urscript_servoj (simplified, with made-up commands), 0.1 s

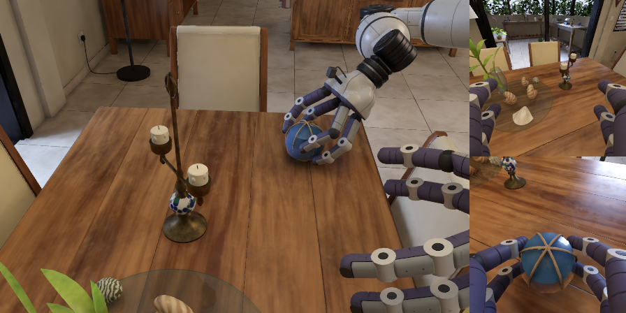R joints 73 45 -76 132 -140 78 -25, 699 -140 58, 68 27 -68, 36 -93 -1, 77, tips 30 -51 233, 29 51 234, -29 60 234, -29 -60 234. L joints 24 54 12 137 -115 75 -72, 677 431 313, 86 -38 -35, -40 -92 -1, 202, tips 29 117 235, 29 -117 234, -29 -117 234, -29 117 234. Torso joints 492. Camera 861 841 707, 2 -81 -58, -100 -3 0
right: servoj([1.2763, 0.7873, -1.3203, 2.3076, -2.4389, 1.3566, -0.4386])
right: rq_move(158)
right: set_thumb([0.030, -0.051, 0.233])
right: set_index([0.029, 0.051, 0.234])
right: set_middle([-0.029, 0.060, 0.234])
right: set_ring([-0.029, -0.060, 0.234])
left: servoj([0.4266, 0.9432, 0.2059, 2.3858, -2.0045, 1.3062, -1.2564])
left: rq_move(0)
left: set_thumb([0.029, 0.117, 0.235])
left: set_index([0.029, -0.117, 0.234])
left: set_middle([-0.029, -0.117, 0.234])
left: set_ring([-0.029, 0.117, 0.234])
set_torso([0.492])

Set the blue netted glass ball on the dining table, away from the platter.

right: servoj([1.2782, 0.8023, -1.3371, 2.3155, -2.4418, 1.3514, -0.4324])
right: rq_move(177)
right: set_thumb([0.029, -0.038, 0.230])
right: set_index([0.029, 0.030, 0.229])
right: set_middle([-0.029, 0.032, 0.229])
right: set_ring([-0.029, -0.031, 0.229])
left: servoj([0.4308, 0.9456, 0.2014, 2.3865, -2.0075, 1.3094, -1.2520])
